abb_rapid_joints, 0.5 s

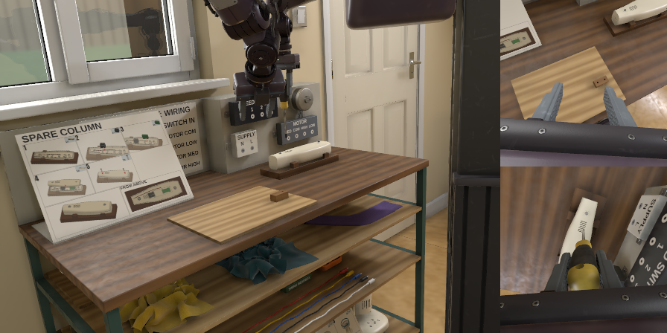R joints 80 80 -90 85 -79 -1 13, 429 -516 1030, 1 0 -100, 99 -15 1, 33. L joints 96 22 -128 122 -16 -32 -72, 379 -80 1027, 34 -57 -75, -86 -50 0, 55. Torso joints 880. Base. Camera 17 939 1182, 34 -90 -26, -94 -33 -8
T_ROB_R: MoveAbsJ [80.1,80.1,-90.4,84.7,-78.8,-0.8,13.2], vmax, fine, tool0;
T_ROB_R: g_MoveTo 32.7;
T_ROB_L: MoveAbsJ [96.2,22.2,-127.6,122.2,-16.3,-32.3,-72.0], vmax, fine, tool0;
T_ROB_L: g_MoveTo 54.6;
Set_torso [879.5];
Set_base [0.0,0.0,0.0];

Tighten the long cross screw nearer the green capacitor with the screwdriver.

T_ROB_R: MoveAbsJ [79.7,85.6,-89.8,81.2,-79.4,0.7,-57.7], vmax, fine, tool0;
T_ROB_R: g_MoveTo 0.5;
T_ROB_L: MoveAbsJ [96.2,22.3,-127.6,122.2,-16.2,-32.2,-72.0], vmax, fine, tool0;
Set_base [-0.2,-0.2,0.0];
